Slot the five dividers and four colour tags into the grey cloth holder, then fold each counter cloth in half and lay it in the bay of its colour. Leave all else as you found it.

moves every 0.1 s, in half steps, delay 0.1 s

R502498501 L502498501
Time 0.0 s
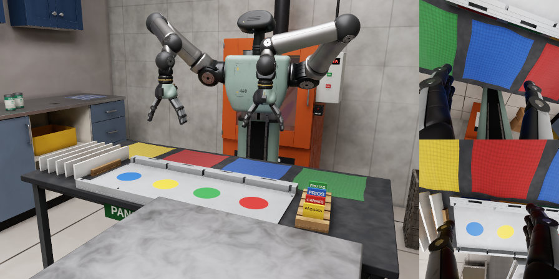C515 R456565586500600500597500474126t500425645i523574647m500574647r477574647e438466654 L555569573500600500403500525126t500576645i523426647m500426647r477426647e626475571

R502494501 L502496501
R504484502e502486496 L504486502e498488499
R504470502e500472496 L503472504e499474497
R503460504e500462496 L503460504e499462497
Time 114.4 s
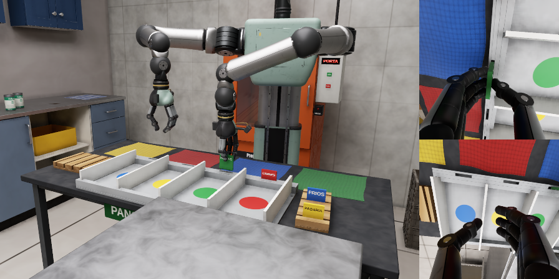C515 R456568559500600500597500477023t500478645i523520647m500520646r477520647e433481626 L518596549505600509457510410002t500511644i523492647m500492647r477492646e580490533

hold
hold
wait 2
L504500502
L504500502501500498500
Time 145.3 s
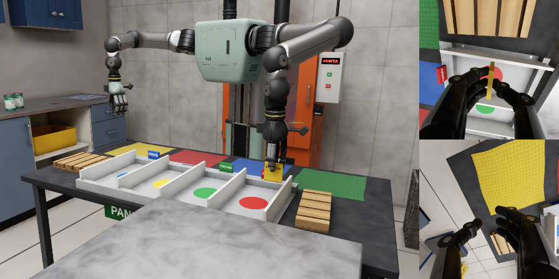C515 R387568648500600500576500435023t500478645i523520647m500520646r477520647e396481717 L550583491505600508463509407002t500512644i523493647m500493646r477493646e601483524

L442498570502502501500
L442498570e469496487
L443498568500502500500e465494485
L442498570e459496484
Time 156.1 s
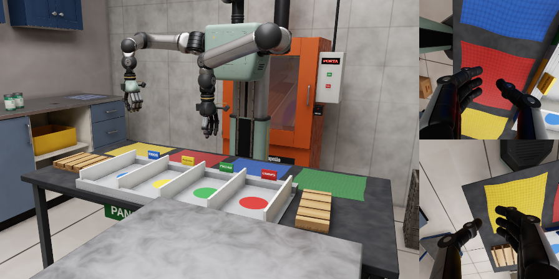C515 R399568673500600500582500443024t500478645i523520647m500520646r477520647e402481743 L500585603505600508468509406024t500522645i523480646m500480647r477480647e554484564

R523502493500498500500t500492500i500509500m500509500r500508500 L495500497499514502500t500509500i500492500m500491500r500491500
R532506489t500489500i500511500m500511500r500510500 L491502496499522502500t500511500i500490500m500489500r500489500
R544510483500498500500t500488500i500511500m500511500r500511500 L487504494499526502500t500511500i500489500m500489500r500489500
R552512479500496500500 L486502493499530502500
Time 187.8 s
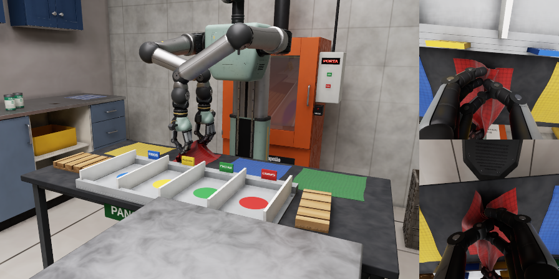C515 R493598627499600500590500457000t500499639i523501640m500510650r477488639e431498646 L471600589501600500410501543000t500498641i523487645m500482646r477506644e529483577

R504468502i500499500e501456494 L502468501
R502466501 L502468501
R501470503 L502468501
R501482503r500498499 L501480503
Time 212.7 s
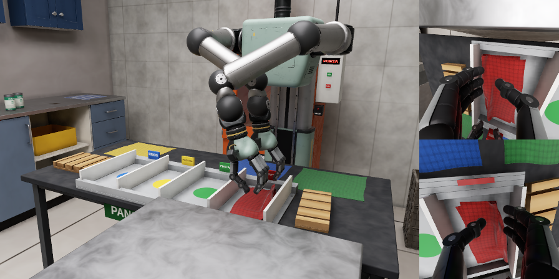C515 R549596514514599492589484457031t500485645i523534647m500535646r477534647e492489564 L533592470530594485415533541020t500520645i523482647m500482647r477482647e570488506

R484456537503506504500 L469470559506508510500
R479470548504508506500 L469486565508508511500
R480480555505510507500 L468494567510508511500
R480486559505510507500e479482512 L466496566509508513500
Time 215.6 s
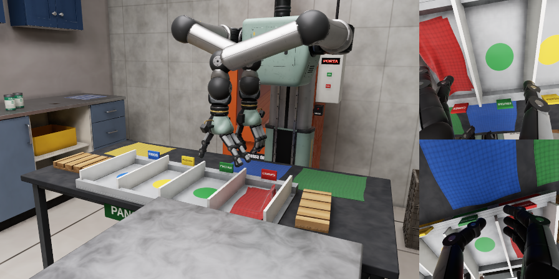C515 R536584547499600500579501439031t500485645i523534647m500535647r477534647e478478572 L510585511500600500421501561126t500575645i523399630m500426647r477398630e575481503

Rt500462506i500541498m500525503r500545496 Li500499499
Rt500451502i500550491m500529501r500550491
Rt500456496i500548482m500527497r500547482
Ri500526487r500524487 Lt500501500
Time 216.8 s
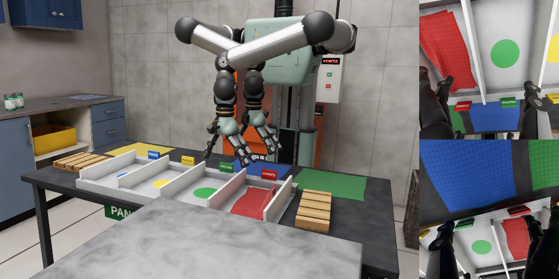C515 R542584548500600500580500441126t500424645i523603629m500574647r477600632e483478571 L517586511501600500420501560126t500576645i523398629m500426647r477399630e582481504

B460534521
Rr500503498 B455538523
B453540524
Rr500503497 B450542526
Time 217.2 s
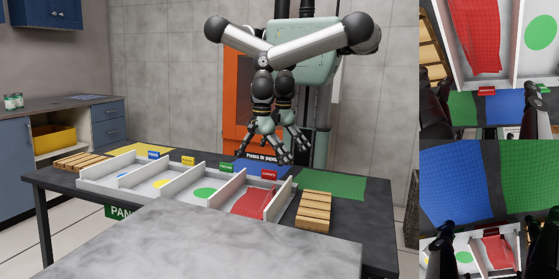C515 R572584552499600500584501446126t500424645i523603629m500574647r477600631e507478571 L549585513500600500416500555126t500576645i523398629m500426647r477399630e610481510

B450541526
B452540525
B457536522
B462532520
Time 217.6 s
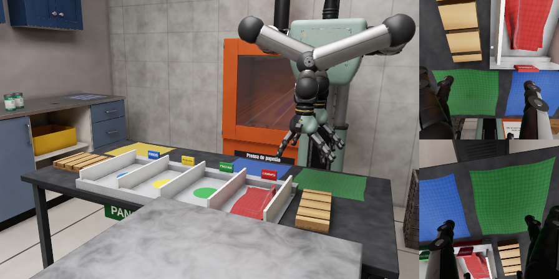C515 R604584559499600500588501453126t500424645i523603629m500574647r477602629e539478573 L585585519500600500412500548126t500576645i523398629m500426647r477399630e646481520

B468527517
B476521513
B484514508
hold
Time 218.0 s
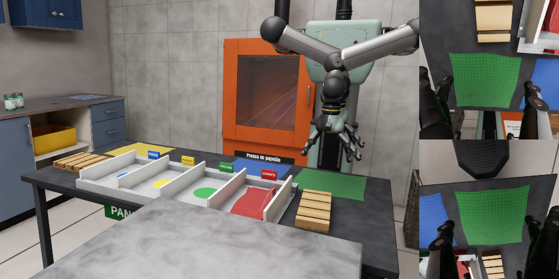C515 R623584565499600500590501457126t500424645i523603629m500574647r477602629e559478576 L606585523500600500410500544126t500576645i523397629m500426647r477399630e669481529

hold
hold
hold
hold
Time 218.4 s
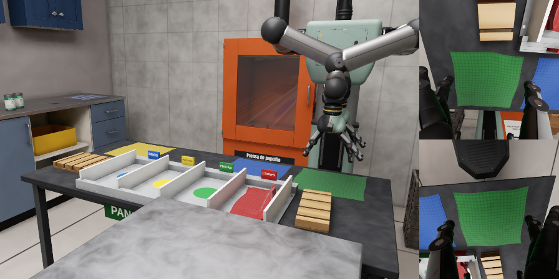C515 R623584564499600500590501457126t500424645i523603629m500574647r477602629e562478576 L605586523501600500410501544126t500576645i523397629m500426647r477399630e671481530

hold
hold
hold
hold
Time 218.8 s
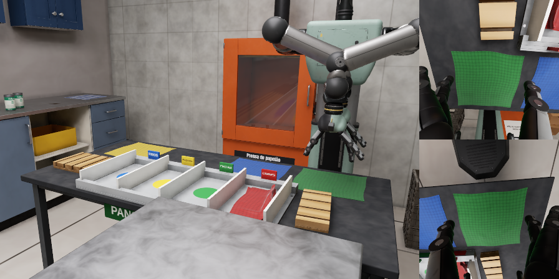C515 R624584565499600500590501457126t500424645i523603629m500574647r477602629e562478576 L606585524500600500410500544126t500576645i523397629m500426647r477399630e672481530

hold
R501502503t500501500m500498500 L501502503t500498500m500501500
R501506503t500505500m500495500 L501506503t500495500m500505500
R501514503t500508500m500492500 L502512501t500492500m500508500
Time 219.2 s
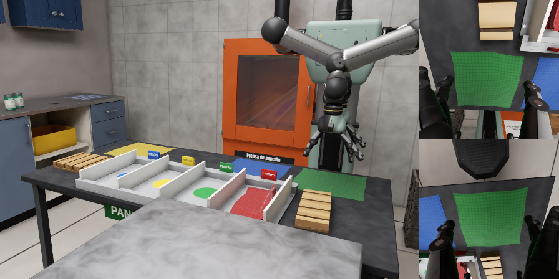C515 R624584565499600500590501457126t500425645i523603629m500573647r477602629e562478576 L606586523501600500410501544126t500574645i523397629m500427647r477399630e672481530

R502520501t500510500m500491500 L502518501t500490500m500510500
R502524501t500510500m500490500 L501524503t500490500m500510500
R502524501t500508499m500490499 L501524503t500492499m500510499
R502524501t500507499m500489499 L500524500t500493499m500510499
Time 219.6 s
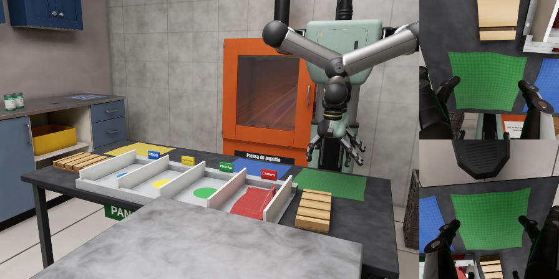C515 R624589565499600500590501457106t500437646i523603629m500561647r477602629e563481576 L606591523501600500410501544106t500563646i523397629m500440647r477399630e671484530

R502524501t500506500m500489500 L500524500t500494499m500511500
R501524503t500506500m500489500 L502524501t500494499m500511500
R501524503t500507499m500489500 L502524501t500493500m500511500
R500524500t500508500m500489500 L502524501t500492500m500511500
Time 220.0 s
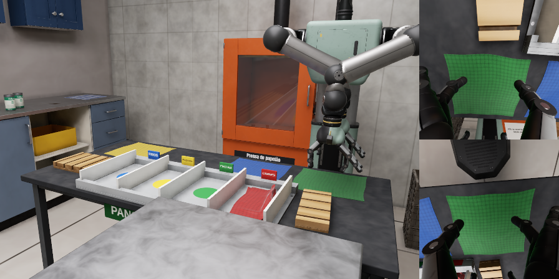C515 R624595564499600500590501457085t500444645i523603629m500547646r477602629e563485575 L606596523501600500410501544085t500556645i523397629m500453646r477399630e670487530

R500526500t500509500m500495500 L501524503t500491500m500505500
R501526503t500509500m500495500 L500522500t500491500m500505500
R501524503t500509500m500495500 L500524500t500491500m500504500
R502524501t500509500m500496500 L501524503t500491500m500504500
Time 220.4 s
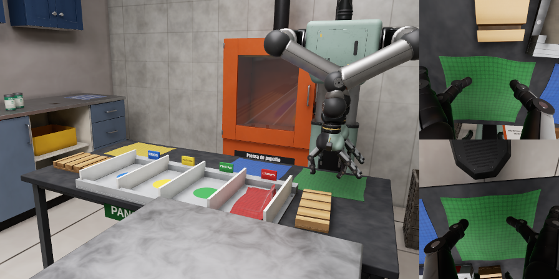C515 R624601564499600500590501457068t500453645i523603629m500539646r477602629e564489575 L606602523501600500410501544068t500547645i523397629m500461646r477399630e669491531

R500524500t500504500m500499500e510514498 L502524501t500496500m500501500
R501526503t500507499i500499501m500485498r500498502e510514498 L502524501t500493500i500502502m500515498r500500499
R502524501t500501500i500500499m500499500r500501500 L502524501t500499500i500499500m500501500r500499499
R501522503t500503500 L500522500t500497500
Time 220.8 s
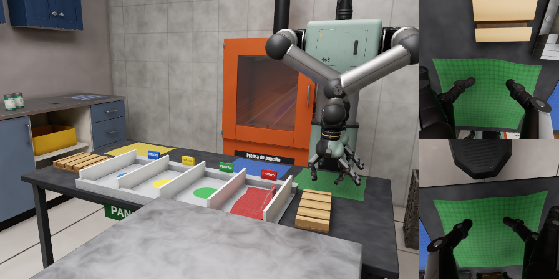C515 R625606564499600500590501457052t500460645i523602630m500530646r477602630e566493575 L606608523501600500410501544052t500540645i523398630m500470646r477400632e667495532

R501520503t500502500 L500520500t500498500
R502516501i500502498 L501516503r500496497
R500510500i500502498 L501508503
L501502503r500498498
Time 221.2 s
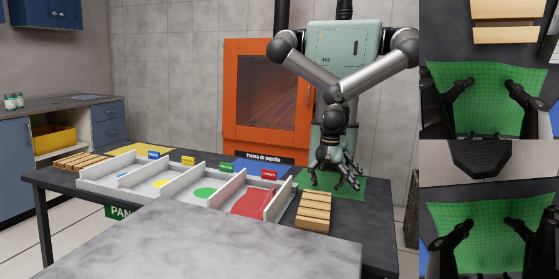C515 R625611564499600500590501457055t500462645i523599633m500535646r477602630e567496575 L606612522501600500410501544055t500538645i523398630m500465646r477398630e666498533

hold
Ri500502498
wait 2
R502502501i500503498 L501502503500498500500
R502506501 L502506501
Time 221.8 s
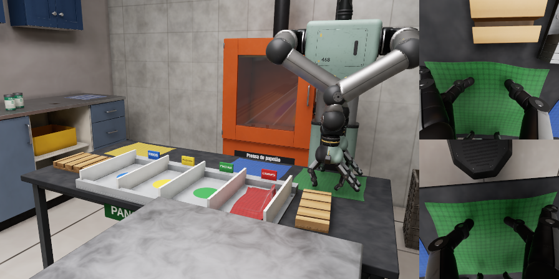C515 R625611564499600500590501457055t500462645i523596635m500535646r477602630e567497575 L606612522501600500410501544055t500538645i523398630m500465646r477397629e666498533

R501508503499500502500i500504497 L503508504
R501508503i500505496 L503508504
R504508502 L503508504
R502506501 L504508502
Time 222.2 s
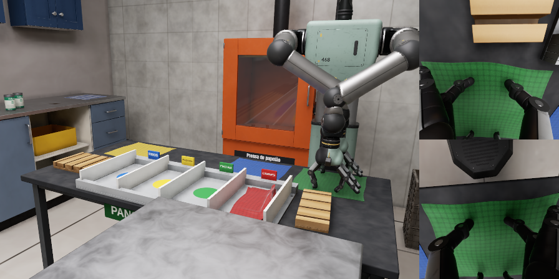C515 R625613564499600500590501457055t500462645i523601631m500535646r477602630e568498575 L607614523501600500410501543055t500538645i523398630m500465646r477397629e666499533

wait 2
Rm500501501 Lt500499500
hold
Rt500502500m500499500r500501499 Lt500498500i500499499m500501501
Rt500505500m500495500 Lt500495500m500505501
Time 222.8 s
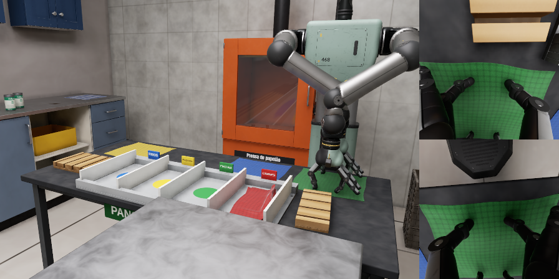C515 R625613564499600500590501457054t500462645i523603629m500535646r477602630e568499575 L607615523501600500410501543055t500538645i523398630m500465646r477397629e666500533

Rt500508500m500492500 L501502503t500491500m500508500
Rt500511500m500489500 Lt500489500m500511500
R499502502t500512500m500488500 Lt500488500m500509500
Rt500503500m500498500 L499502502502500501500t500494498m500510498r500501501
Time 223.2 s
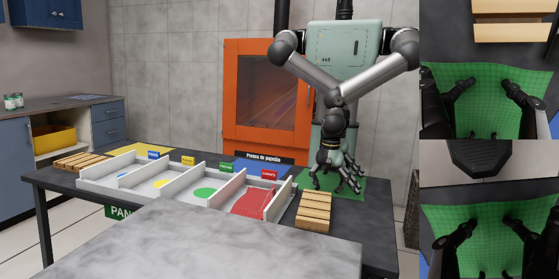C515 R625613564499600500590501457042t500470645i523603629m500531647r477601631e568499575 L607615522501600500410501543045t500530645i523399631m500468647r477397629e666500533

Rt500513496i500498502m500478493r500499500 Lt500481494i500501501m500531490r500505504
Rt500525490i500495504m500459482r500497502 Lt500471487i500504503m500546477r500506505
Rt500533484i500494505m500452473r500495504 Lt500468485i500507506m500543475r500506505
Rt500528486i500494505m500467480r500495504 L501498503t500477489i500507505m500525486r500506505
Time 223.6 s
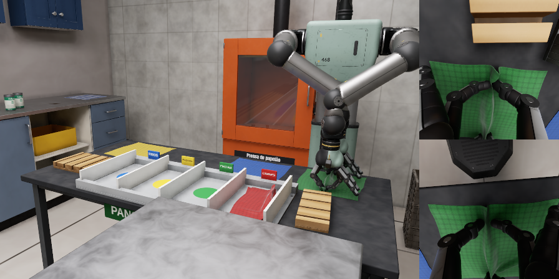C515 R625614564499600500590501457000t500487640i523599632m500503637r477596635e568499575 L607616523501600500410501543000t500513640i523402633m500497638r477402633e666500533

Rt500519492i500494505m500480491r500496503 Lt500483493i500506505m500518492r500506505
Rt500514495i500494505m500486496r500496503 Lt500488496i500507505m500512496r500507505
R501498503t500509497i500493505m500493499r500496502 Lt500492498i500507504m500505500r500507504
Rt500506499i500494504m500499502 Lt500496500i500505503m500500502r500505503
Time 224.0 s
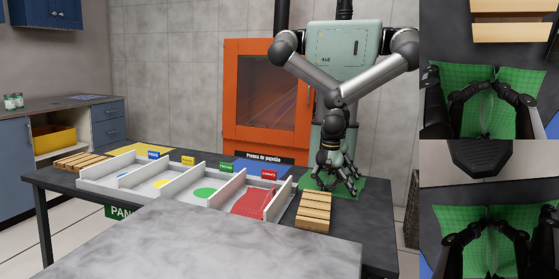C515 R625614564499600500590501457000t500488642i523593638m500503640r477590640e568499575 L607615523501600500410500543000t500512642i523410639m500496640r477409639e666500533

Rt500504500i500497502m500502503 Lt500497500i500504502m500498503r500506503
Rt500503500i500497501m500504503r500496502 Lt500499500i500504502m500497503r500506503
Rt500502500i500499500m500503502r500495503 Lt500499501i500502501m500497503r500504502
Rm500503502r500497501 Lt500500501m500497502r500499500
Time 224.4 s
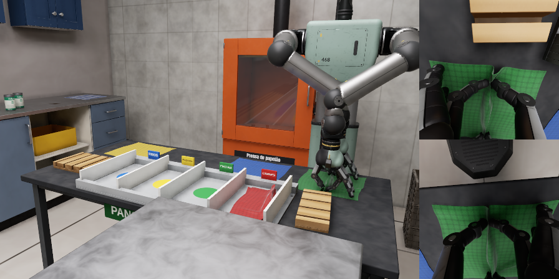C515 R625614564499600500590501457000t500489643i523587641m500507643r477586641e568499575 L607615523501600500410500543002t500512643i523416642m500492644r477417643e666500533

Rt500499501m500503502r500502498 Li500496497m500497501r500495497
Ri500503498r500507496 Li500493496m500498501r500493496
Ri500505497m500502501r500509495 Lt500501501i500492495r500492495
Ri500506496r500508495 Li500492495m500499501r500492495
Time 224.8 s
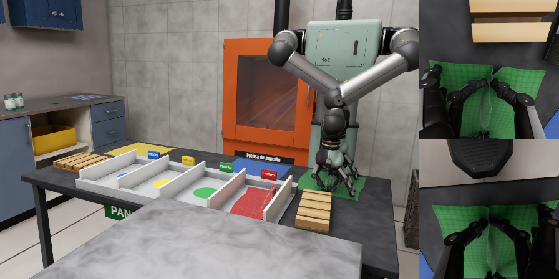C515 R625614564499600500590501457002t500489644i523589640m500509645r477588640e568499575 L607615523500600500410500543004t500511644i523411639m500489645r477411640e666500533

Rt500501500i500506495m500500501r500506496 Lt500500501i500494495m500501500r500493495
Rt500505498i500503498m500493497r500503498 Lt500495499i500497498m500508497r500497498
Rt500511496i500498502m500485493r500497502 Lt500490496i500503502m500516493r500501500
Rt500513494i500494504m500481490r500494504 Lt500486494i500507504m500520490r500504503
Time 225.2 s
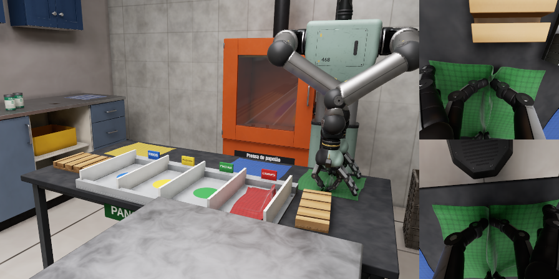C515 R625614564499600500590501457000t500490643i523595635m500508645r477595636e568499575 L607615523500600501410500543001t500510644i523405635m500492645r477404635e666500533

Ri500493504r500493504 Li500507504r500506504
Rt500512494i500494504r500493504 Li500507504r500507504
Ri500493504r500493504 Li500506503r500507504
Ri500493504r500493504 Li500506503r500507504
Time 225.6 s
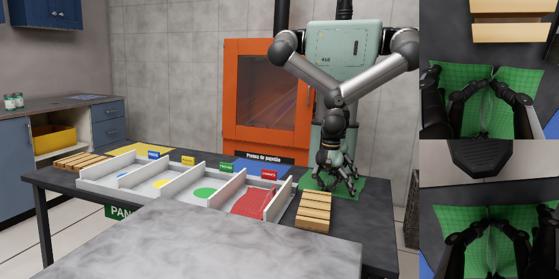C515 R625614564499600500590501457000t500491643i523587640m500507645r477586641e568499575 L607615523500600501410500543000t500509644i523413640m500492645r477412640e666500533

Rr500493504 Li500505503r500507504
Ri500496502 Li500504502r500506503
Ri500497501 Li500504502
Rt500498502i500507496m500504501r500507496 Lr500503501
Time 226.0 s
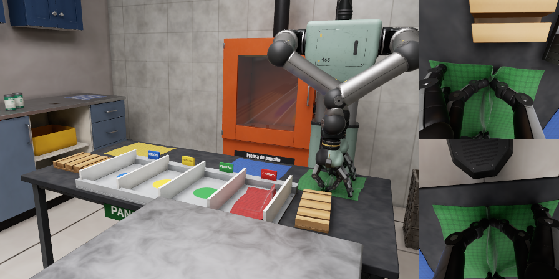C515 R625614564499600500590501457000t500491643i523580644m500507645r477579645e568499575 L607615523500600500410500543000t500509644i523420643m500492645r477419644e666500533

Ri500509495m500505501r500509495 Lr500503501
Rt500497502i500509495m500505501r500509495
Rt500495502i500509494m500506500r500509494 Li500501501
Rt500494503i500509494m500506501r500509494
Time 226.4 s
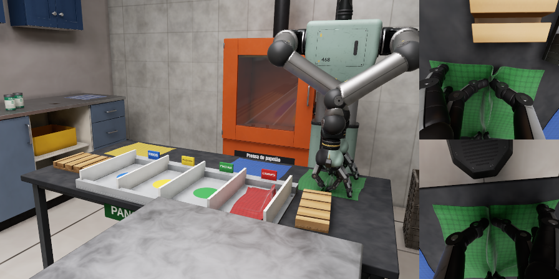C515 R625614564499600500590501457003t500491644i523589639m500512645r477588640e568499575 L607615523500600500410500543000t500509644i523421644m500492645r477423645e666500533

Rt500492503i500509494m500506501r500509494
Rt500491503m500507501r500507495
Rm500506501
Ri500503497m500506500r500502498
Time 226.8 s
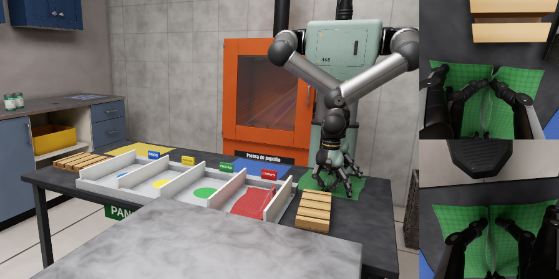C515 R625613564499600500590501457013t500488645i523599632m500519646r477598633e568499575 L607615523500600500410500543000t500509644i523422645m500492645r477423645e666500533

Ri500503497m500506500r500501499
Rt500495501i500503497m500506500
Rt500497501m500507501
Rt500498500m500506500
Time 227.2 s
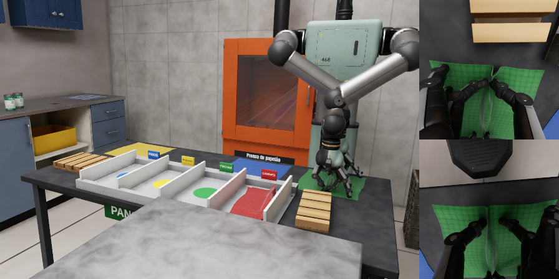C515 R625613564499600500590501457021t500487645i523599633m500526646r477599632e568499575 L607615523500600500410500543000t500509644i523422645m500492645r477423645e666500533

Rt500501500
R499502502501502503500t500502500
R501504503502502505500t500503500
hold
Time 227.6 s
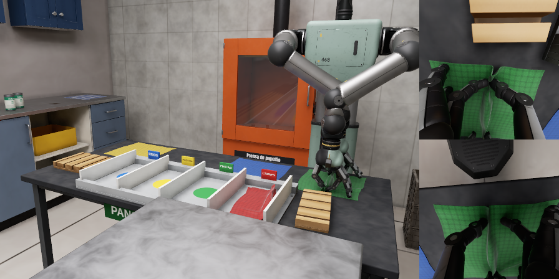C515 R625613564497600500590502456022t500489645i523599633m500528646r477599632e569499575 L607615523501600500410500543000t500509644i523422645m500492645r477423645e666500533

R502504501502500501500
hold
Rt500501500
Rt500502500m500496502
Rt500501500m500493500
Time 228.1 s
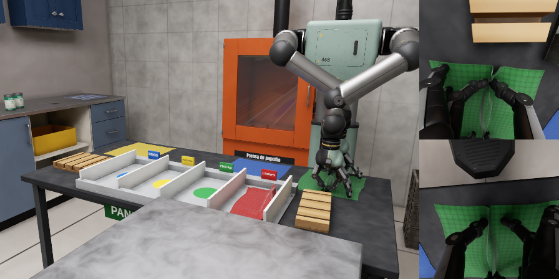C515 R625613564496600501590504457021t500489645i523599633m500528646r477599632e570499574 L607615523501600500410500543000t500509644i523422645m500492645r477423645e666500533

Rt500508496m500491498
Rt500506497m500491498
hold
Rt500501500m500493499
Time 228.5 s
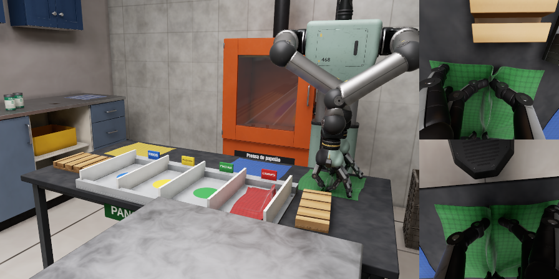C515 R626614564497600501590503457012t500494643i523599633m500523645r477599632e570499574 L607615523500600501410500543000t500509644i523422645m500492645r477423645e666500533

Rm500493499
Rm500493498
Rm500493499
Rt500499500m500493499
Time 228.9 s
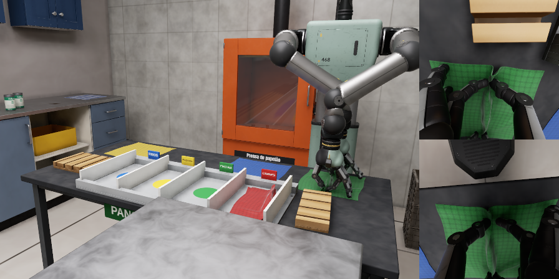C515 R625614564497600501590503457006t500494643i523599633m500518644r477599632e570499574 L607615523500600500410500543000t500509644i523422645m500492645r477423645e666500533

R499500502m500494499
Rt500497501m500493499
Rt500497501m500493498
Rt500497501m500493498
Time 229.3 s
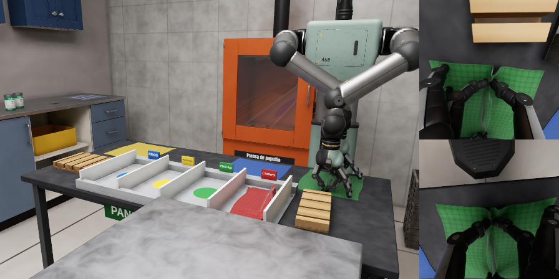C515 R625614564496600501590504456001t500494643i523599633m500513644r477599632e570499574 L607615523500600500410500543000t500509644i523422645m500492645r477423645e666500533

Rt500497501m500493498
Rt500498501m500493497
Rm500507503r500503497
Rt500502501
hold
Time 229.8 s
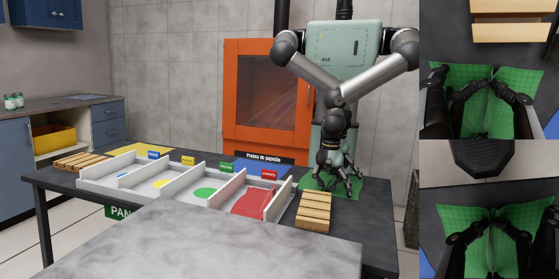C515 R625614564496600501590504456001t500492644i523599633m500511644r477600632e570499574 L607615523500600500410500543000t500509644i523422645m500492645r477423645e666500533

Rt500502501r500502499
Rt500503501
R502500501497500496500t500503501
R502500501t500504500 L501500503
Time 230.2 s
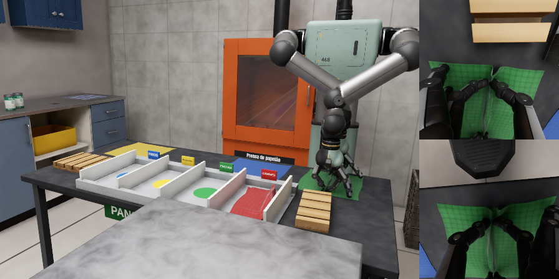C515 R625614564496600501590504457002t500494644i523599632m500514645r477603629e570499574 L607615523501600500410500543000t500509644i523422645m500492645r477423645e666500533

R502496501497500496500t500503498m500496499r500499501 L501494503
R503490499t500509495i500501499m500486495r500497503 L501488503
R502482501t500513492i500497502m500478490r500493506 L502482501
R501478503t500514492i500495504m500478490r500493506 L501478503t500487494
